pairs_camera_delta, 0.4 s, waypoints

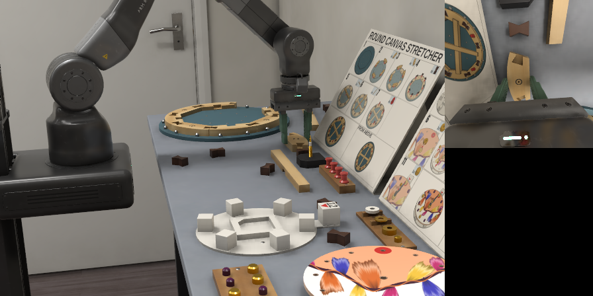R 176 -26 1780, 4 96 27, -98 9 -17, 45. Base. Camera 488, -5 -96 -27

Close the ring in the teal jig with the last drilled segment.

position x=-2 y=-28 z=-7 grip=-10 | base forward=+0 left=+0 turn_left=+0.0
